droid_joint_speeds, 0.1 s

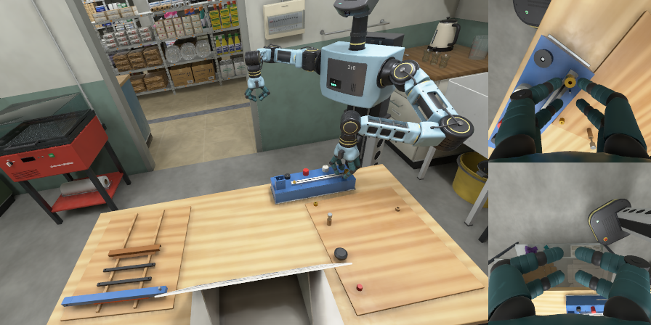R joints 95 87 -81 126 -81 101 70, 362 -340 235, 0 0 -100, -87 50 0, 13, tips 19 -15 109, 19 14 109, -19 15 109, -19 -15 109. L joints 41 59 -49 124 -111 100 151, 387 230 95, 0 0 -100, -11 99 0, 21, tips 18 19 131, 19 -18 131, -19 -18 131, -19 18 131. Torso joints 715. Base. Camera 1083 678 770, -39 -70 -60, -81 57 -14

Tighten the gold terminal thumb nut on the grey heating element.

[0.00, 0.00, 0.00, 0.00, 0.00, 0.00, 0.00, 0.89, 0.000, 0.000, 0.000, 0.000, 0.000, 0.000, 0.000, 0.000, 0.000, 0.000, 0.000, 0.000, 0.00, 0.00, 0.00, 0.00, 0.00, 0.00, 0.00, 0.89, 0.000, -0.020, 0.000, 0.000, 0.026, 0.000, 0.000, 0.022, 0.000, 0.000, -0.027, -0.001, 0.000, 0.000, 0.000, 0.00]
